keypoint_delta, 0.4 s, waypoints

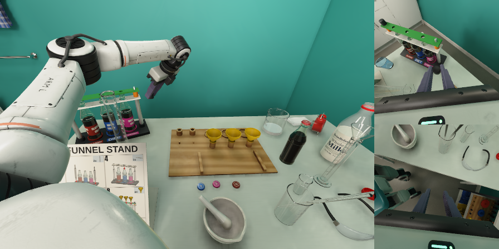R 350 337 1, -4 98 20, 98 0 18, 42. L -164 290 651, -54 78 33, 53 1 84, 25. Base. Head 44 35. Camera 533, 0 57 82, 100 0 0

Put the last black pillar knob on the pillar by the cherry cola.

R500500500 L432456558489497487503498505 B500500500 E497500
